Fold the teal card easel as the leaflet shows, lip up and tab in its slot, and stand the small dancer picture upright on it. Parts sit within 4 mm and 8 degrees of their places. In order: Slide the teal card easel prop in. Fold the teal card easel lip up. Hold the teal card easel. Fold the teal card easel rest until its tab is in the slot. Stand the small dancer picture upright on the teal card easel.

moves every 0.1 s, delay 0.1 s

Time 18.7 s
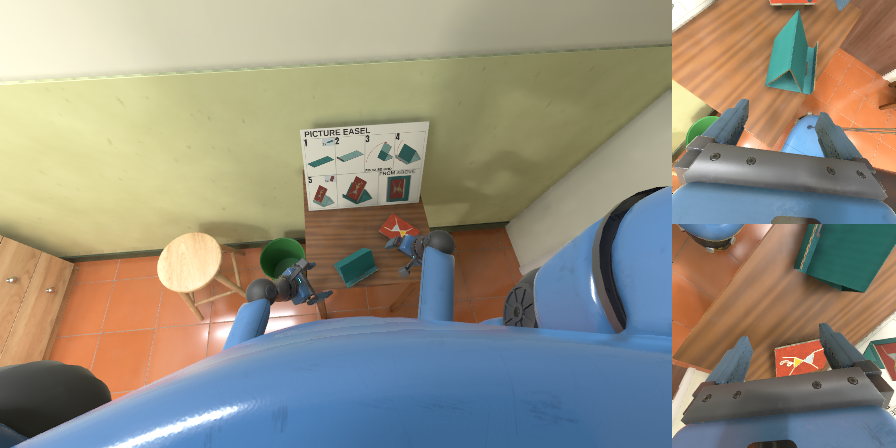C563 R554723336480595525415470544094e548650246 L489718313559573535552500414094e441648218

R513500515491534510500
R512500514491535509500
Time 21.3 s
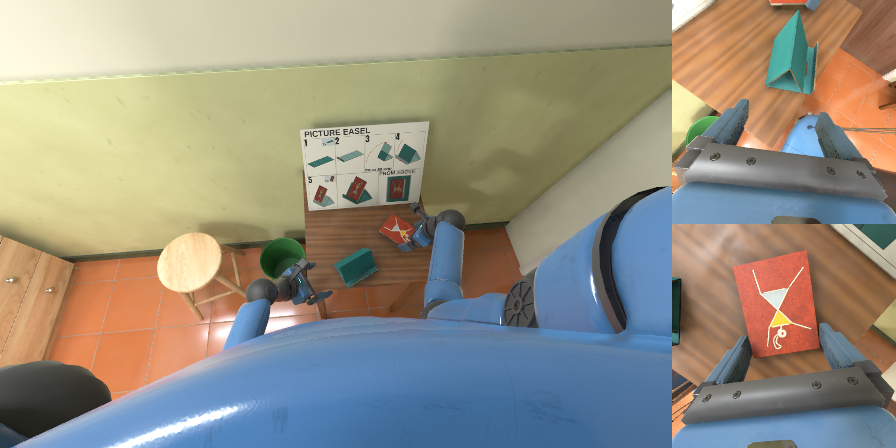C563 R565732354474594522562499578094e555650270 L489718313559573535552500414094e441648218

hold
R500499500500500500490
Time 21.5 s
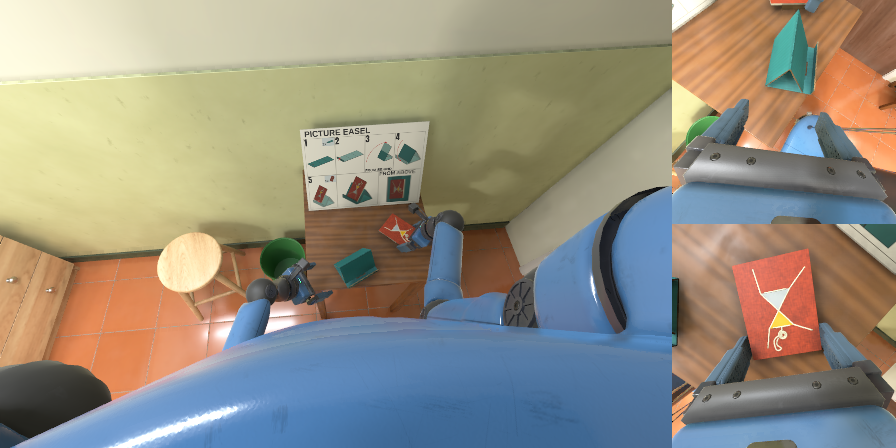C563 R565733354474594522562499578094e555650270 L489718313559573535552500414094e441648218

hold
hold
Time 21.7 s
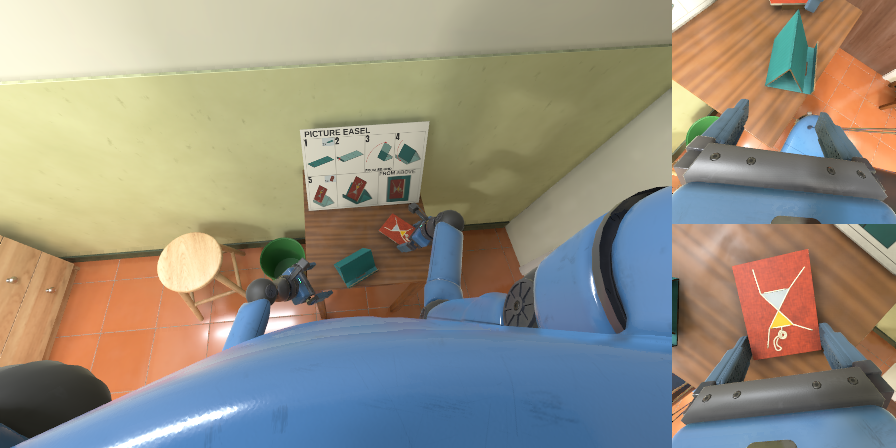C563 R565733354474594522562499578094e555650271 L489718313559573535552500414094e441648218

hold
L500500500
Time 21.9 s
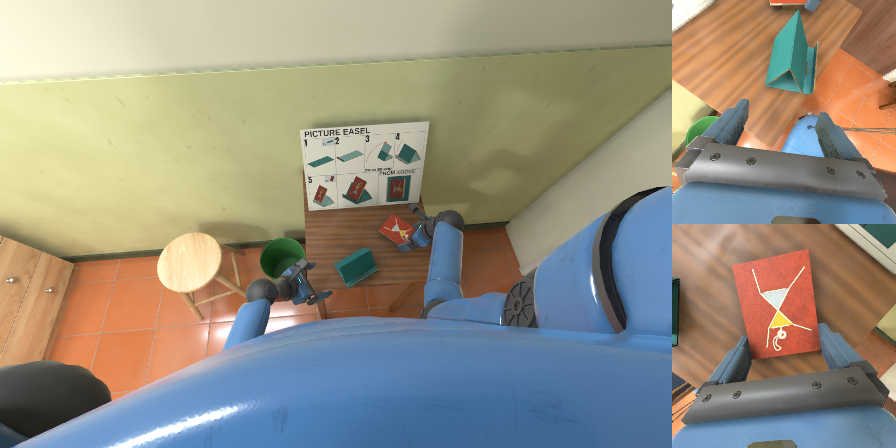C563 R565733354474594522562499578089e555650271 L489718313559573535552500414094e441648218

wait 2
R500491500500498499500
R499480499499494498500
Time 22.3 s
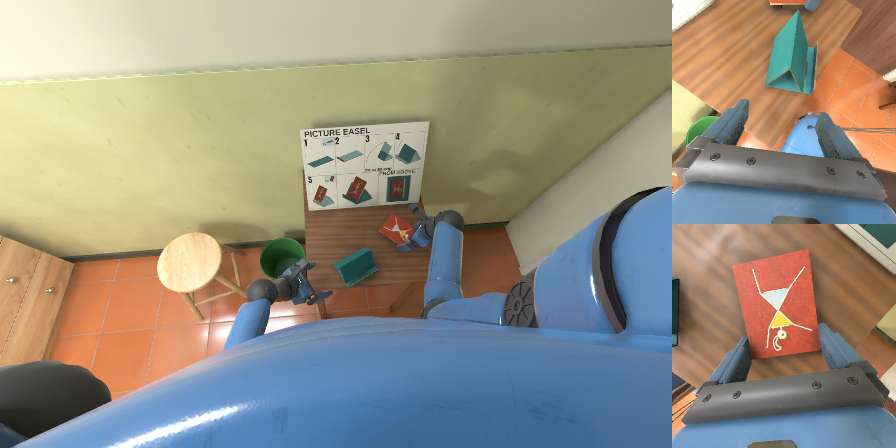C563 R565732354474594522562499578089e555650271 L489718313559573535552500414094e441648218

R495470495496482494500
R492464491494470490500
